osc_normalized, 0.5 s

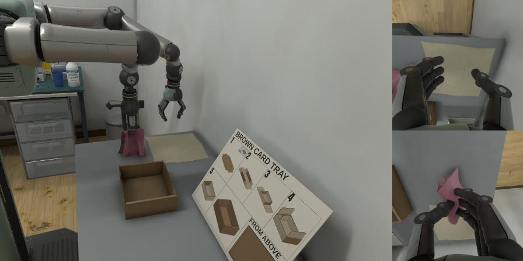R 434 35 119, 0 2 -100, 3 100 2, 3, tips 0 -15 143, 23 2 146, 0 6 146, -23 0 145. L 648 115 125, -2 0 -100, 100 -8 -2, 54, tips 0 37 145, 23 -35 146, 0 -35 147, -23 -35 146. Base. Camera 228 -1029 670, 39 80 -45, 91 -40 8

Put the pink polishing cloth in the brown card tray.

[-0.007, -0.117, 0.223, 0.000, 0.000, 0.000, 1.00, 0.000, 0.000, 0.000, 0.000, 0.000, 0.000, 0.000, 0.000, 0.000, 0.000, 0.000, 0.000, 0.001, -0.002, 0.000, 0.000, 0.000, 0.000, 0.13, 0.000, 0.000, 0.000, 0.000, 0.000, 0.000, 0.000, 0.000, 0.000, 0.000, 0.000, 0.000, 0.000, 0.000, 0.000]
